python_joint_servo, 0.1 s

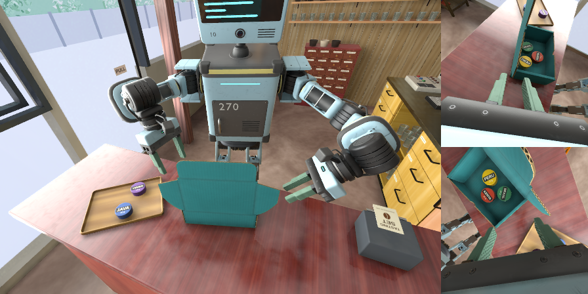R joints 100 35 -63 83 90 -103 -12, 536 -197 222, 10 22 -97, 87 -50 -2, 72. L joints 92 28 -61 57 112 -84 -62, 604 139 185, 0 -74 -67, -100 0 0, 30. Torso joints 506. Base. Camera 964 -2 612, -79 -9 -61, -8 100 -4
right.servo_j([1.742, 0.615, -1.104, 1.442, 1.577, -1.793, -0.210])
right.gripper.move(0.072)
left.servo_j([1.607, 0.492, -1.068, 0.987, 1.960, -1.471, -1.087])
left.gripper.move(0.030)
torso.move(0.506)
base.move(0.000, 0.000, 0.000)

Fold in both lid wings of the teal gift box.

right.servo_j([1.771, 0.580, -1.118, 1.294, 1.595, -1.805, -0.473])
left.servo_j([1.605, 0.489, -1.069, 0.982, 1.960, -1.472, -1.090])
